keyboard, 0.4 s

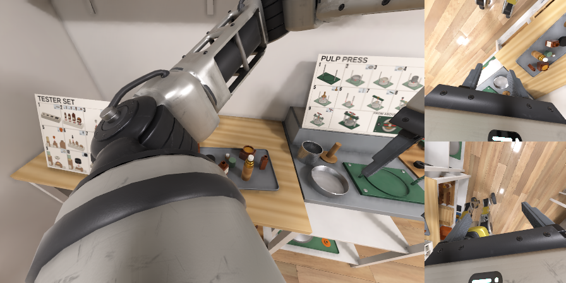R 338 153 -246, 0 100 0, 38 0 -93, 110. L 244 172 97, 1 100 1, -41 0 91, 55. Base. Head 68 43. Camera 515, 0 69 73, 100 0 0

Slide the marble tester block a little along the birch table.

L> a47 f32 w77 q9 l1 x11
